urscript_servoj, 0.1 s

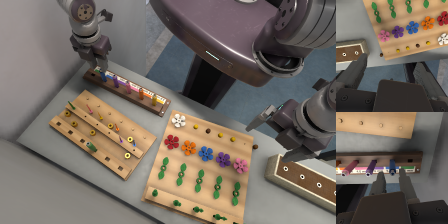R joints 4 9 61 98 -1 13 -31, 337 -208 130, 0 0 -100, 47 -88 0, 28. L joints 40 4 17 147 -2 13 -38, 209 312 246, 0 1 -100, 0 -100 -1, 94. Torso joints 808. Base. Camera 499 199 663, -36 -23 -91, -70 71 10
servoj([0.0670, 0.1532, 1.0640, 1.7091, -0.0175, 0.2184, -0.5443]) # right
rq_move(178) # right
servoj([0.6898, 0.0650, 0.2947, 2.5608, -0.0291, 0.2193, -0.6606]) # left
rq_move(0) # left
set_torso([0.808])
set_base([0.000, 0.000, 0.0000])

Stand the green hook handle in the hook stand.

servoj([-0.0202, 0.1111, 0.9669, 1.7020, -0.0100, 0.3669, -0.4386]) # right
servoj([0.6887, 0.0662, 0.2943, 2.5591, -0.0281, 0.2203, -0.6607]) # left
set_base([0.000, 0.000, -0.0001])
